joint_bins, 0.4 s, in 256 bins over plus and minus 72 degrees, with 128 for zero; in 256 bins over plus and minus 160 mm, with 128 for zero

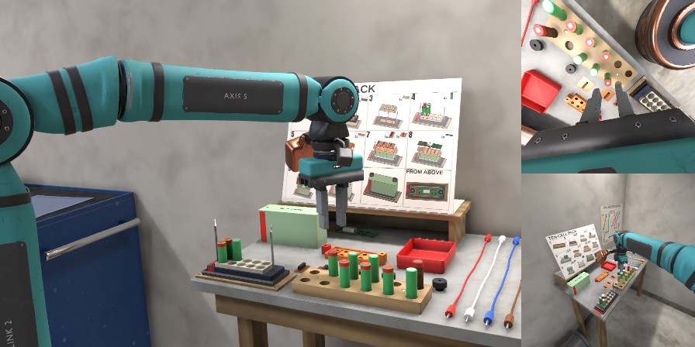R joints -4 -5 101 0 84 -86, 609 41 132, -1 1 -100, -100 -1 1, 26. Base. Camera 140 -806 412, 36 91 -19, 92 -38 -7

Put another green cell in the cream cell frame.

130 130 131 128 123 132 60 128 128 128
